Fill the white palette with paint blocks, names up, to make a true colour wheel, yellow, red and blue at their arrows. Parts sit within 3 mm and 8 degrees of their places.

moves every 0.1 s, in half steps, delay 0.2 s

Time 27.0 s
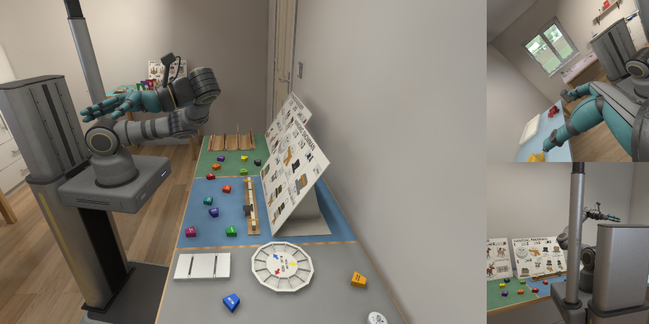C528 R431534367450515415415512551081t513490603i518589604m503590605e449570452

hold
R500494498
R500480498e500482500
R500464498e500464500
R500452500e500452502
R500456500e500454502
R500468500e500466502
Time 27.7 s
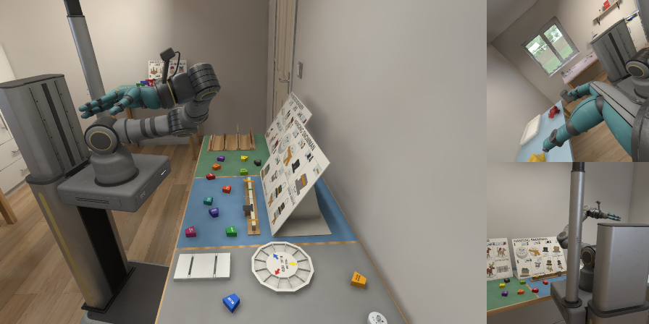C528 R431530367450515415415513552081t513490603i518589604m503590605e449564452

hold
hold
hold
hold
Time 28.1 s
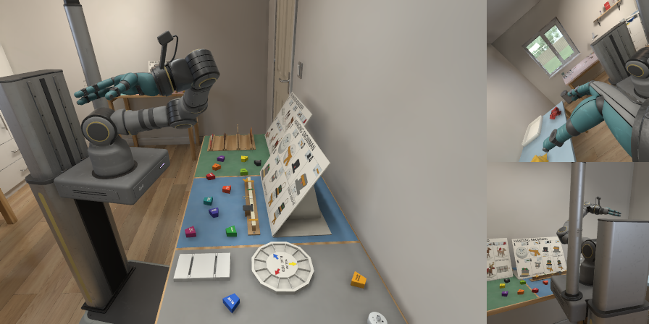C528 R431525367450515415415512551081t513490603i518589604m503590605e449560452

Rm500499500
Ri498500500m500487500
Ri497500500m500460488
Ri496500500m501454471
Ri497500500m502465460
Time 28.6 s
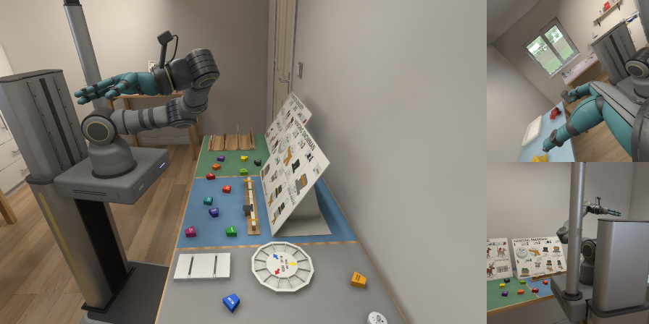C528 R431525367450515415415513552079t513490603i516589604m503572604e449560452

Rm502484469
Ri499500500
hold
hold
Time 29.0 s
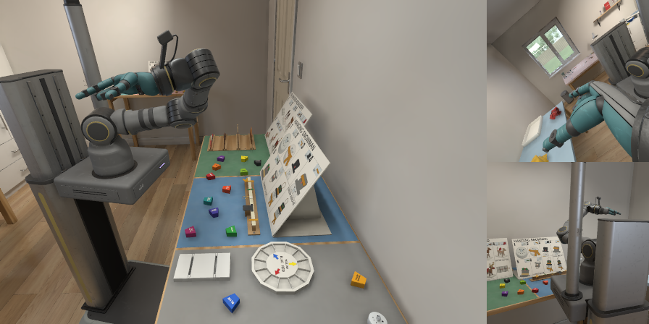C528 R431525367450515415415513552061t513489603i513589604m505537564e449560452

B501496503
B505485513
B510471527
B515458538
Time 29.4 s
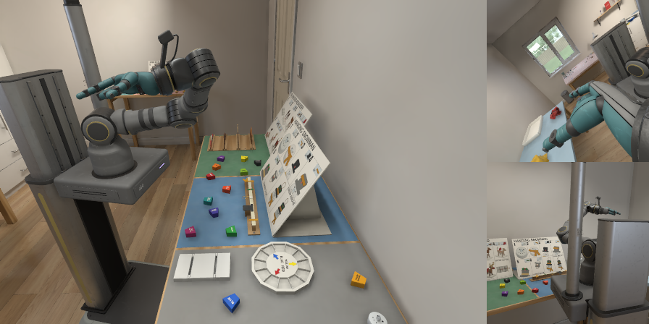C528 R433524366452515414414513550061t513490603i513589604m505536563e450560451

B518451544
B518450546
B516454542
B513464533
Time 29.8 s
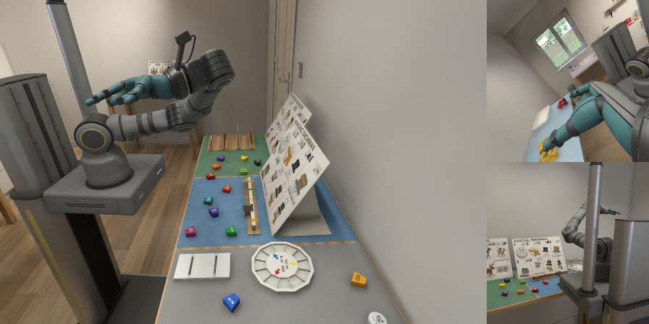C528 R447525353463515408409512539061t513490603i513589604m505536563e453560440

B508478520
hold
hold
hold
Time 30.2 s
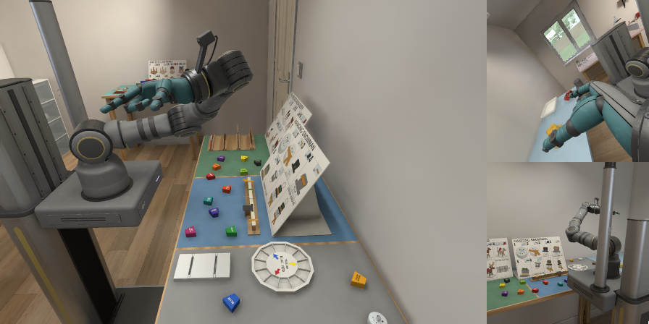C528 R455525347469515406406512533061t513490603i513589604m505536563e455560435

hold
hold
hold
hold
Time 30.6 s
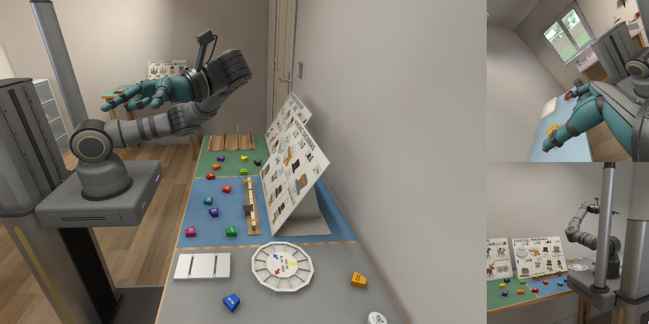C528 R455525348469515406406512533061t513490603i513589604m505536563e455560435

hold
R502500498504496499500
R503502495514490500500
R507506493527480502500
R511512490539468504500
R519522491552454506500
